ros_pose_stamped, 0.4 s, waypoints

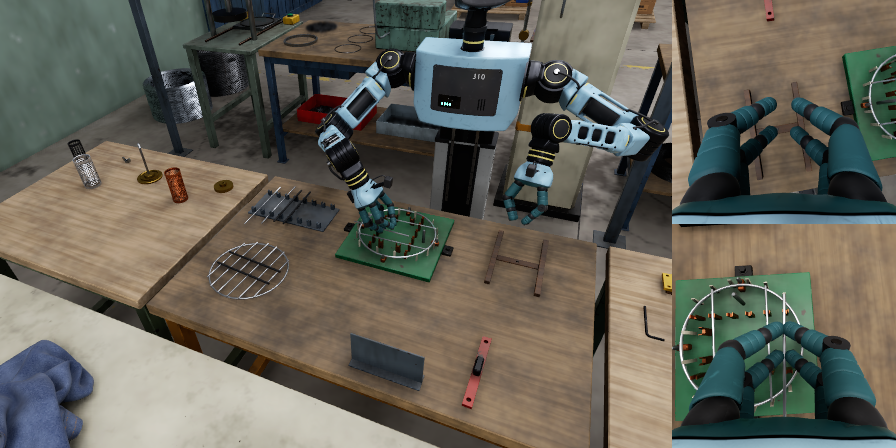R 552 -108 108, 6 54 -84, 99 -10 0, 0, tips 19 -7 130, 19 6 130, -19 8 131, -19 -8 131. L 492 214 165, 51 -12 -85, -22 -98 0, 14, tips 19 15 131, 19 -15 131, -19 -15 131, -19 15 131. Base. Camera 1482 167 871, -72 -32 -61, -37 93 -6
right_pose: {position: {x: 0.5521, y: -0.1080, z: 0.1079}, orientation: {x: -0.713, y: -0.642, z: -0.211, w: 0.189}}
right_gripper: {position: 0.0000}
right_thumb: {thumb_x: 0.0186, thumb_y: -0.0072, thumb_z: 0.1302}
right_index: {index_x: 0.0186, index_y: 0.0061, index_z: 0.1303}
right_middle: {middle_x: -0.0186, middle_y: 0.0084, middle_z: 0.1313}
right_ring: {ring_x: -0.0186, ring_y: -0.0078, ring_z: 0.1314}
left_pose: {position: {x: 0.4915, y: 0.2140, z: 0.1648}, orientation: {x: 0.956, y: -0.106, z: 0.272, w: 0.031}}
left_gripper: {position: 0.0143}
left_thumb: {thumb_x: 0.0186, thumb_y: 0.0152, thumb_z: 0.1307}
left_index: {index_x: 0.0186, index_y: -0.0153, index_z: 0.1311}
left_middle: {middle_x: -0.0186, middle_y: -0.0152, middle_z: 0.1313}
left_ring: {ring_x: -0.0186, ring_y: 0.0152, ring_z: 0.1309}
base: {forward: 0.0000, left: 0.0000, turn_left: 0.000}

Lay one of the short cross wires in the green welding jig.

right_pose: {position: {x: 0.5595, y: -0.0864, z: 0.0892}, orientation: {x: -0.692, y: -0.664, z: -0.206, w: 0.194}}
right_thumb: {thumb_x: 0.0186, thumb_y: -0.0057, thumb_z: 0.1296}
right_index: {index_x: 0.0186, index_y: 0.0030, index_z: 0.1286}
right_middle: {middle_x: -0.0186, middle_y: 0.0029, middle_z: 0.1290}
right_ring: {ring_x: -0.0186, ring_y: -0.0022, ring_z: 0.1290}
left_pose: {position: {x: 0.4916, y: 0.2145, z: 0.1647}, orientation: {x: 0.956, y: -0.106, z: 0.272, w: 0.031}}
left_gripper: {position: 0.0140}
left_thumb: {thumb_x: 0.0186, thumb_y: 0.0156, thumb_z: 0.1307}
left_index: {index_x: 0.0186, index_y: -0.0150, index_z: 0.1310}
left_middle: {middle_x: -0.0186, middle_y: -0.0151, middle_z: 0.1314}
left_ring: {ring_x: -0.0186, ring_y: 0.0146, ring_z: 0.1309}
base: {forward: 0.0000, left: 0.0001, turn_left: 0.000}
